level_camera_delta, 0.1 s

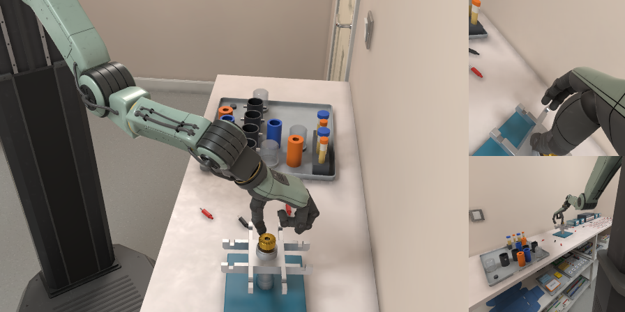R 95 735 774, 0 100 -1, 98 1 19, 57, tips 21 19 149, 31 95 150, 9 95 150, -13 49 79. Base. Camera 883, 0 58 81, 100 0 0

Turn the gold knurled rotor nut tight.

R478501478501499500501t499499500i500500500m500500500r500500500 B500500500
